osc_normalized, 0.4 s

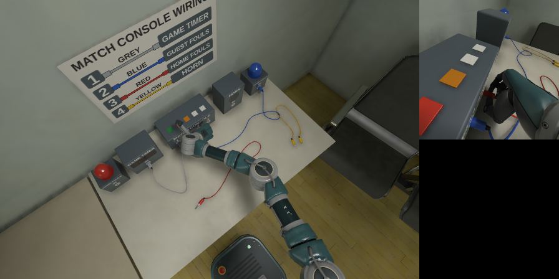R 752 -234 33, 40 -1 -91, 0 -100 1, 2, tips 15 35 105, 18 58 108, 7 45 63, -10 43 56, -22 41 51. Base. Camera 331 -31 1042, 33 -19 -92, -60 -80 -4

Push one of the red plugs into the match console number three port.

[0.012, 0.003, -0.001, 0.000, 0.000, 0.000, 1.00, 0.000, 0.000, 0.000, 0.000, 0.000, 0.000, 0.000, 0.000, 0.000, 0.000, 0.000, 0.000, 0.000, 0.000, 0.000, 0.001, 0.000, 0.001]
